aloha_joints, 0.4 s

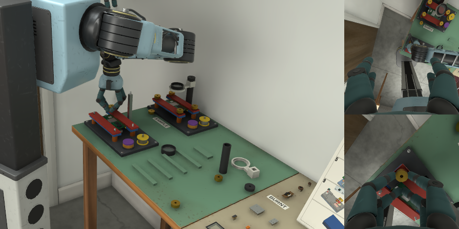R joints 73 11 -103 91 -108 75 -31, 386 27 67, 0 0 -100, 43 -90 0, 19, tips 18 -17 131, 19 18 131, -19 6 127, -19 -7 127. L joints 128 36 -97 104 -57 97 -22, 397 108 438, 0 0 -100, 0 -100 0, 112, tips 19 66 131, 19 -66 131, -19 -66 131, -19 66 131. Torso joints 755. Base. Camera -737 -825 759, 79 42 -45, 50 -86 8
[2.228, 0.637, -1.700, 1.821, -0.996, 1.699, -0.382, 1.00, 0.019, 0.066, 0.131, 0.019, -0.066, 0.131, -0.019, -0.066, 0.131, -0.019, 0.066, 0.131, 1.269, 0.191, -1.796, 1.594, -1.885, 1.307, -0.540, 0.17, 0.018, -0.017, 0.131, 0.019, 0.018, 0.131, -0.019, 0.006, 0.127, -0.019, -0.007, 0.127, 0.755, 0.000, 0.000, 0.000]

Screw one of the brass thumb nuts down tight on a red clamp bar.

[2.228, 0.637, -1.700, 1.821, -0.996, 1.699, -0.383, 1.00, 0.019, 0.066, 0.131, 0.019, -0.066, 0.131, -0.019, -0.066, 0.131, -0.019, 0.066, 0.131, 1.171, 0.134, -1.689, 1.517, -1.962, 1.388, 0.545, 0.04, 0.018, -0.011, 0.130, 0.019, 0.009, 0.128, -0.019, 0.010, 0.129, -0.019, -0.010, 0.129, 0.755, 0.000, 0.000, 0.000]
